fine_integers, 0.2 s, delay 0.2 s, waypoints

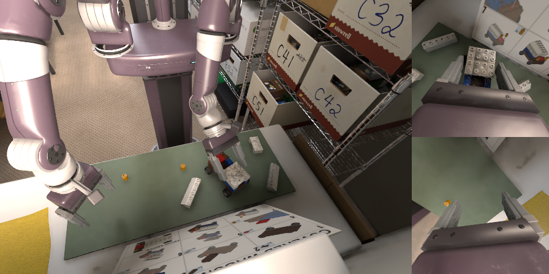R 507 -302 102, 7 8 -99, 80 -60 0, 92. L 502 86 83, 69 24 -68, 34 -94 1, 73. Base. Camera 772 -114 645, -58 22 -79, 30 95 5
50697,-30173,10222,-27682,-13794,-1502,9244,50194,8623,8313,-27238,-4760,-11907,7344,0,0,0

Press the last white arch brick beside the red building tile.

50656,-30175,10250,-27718,-13908,-1587,9244,50194,8623,9813,-27325,-4681,-11926,7344,-3,-4,0
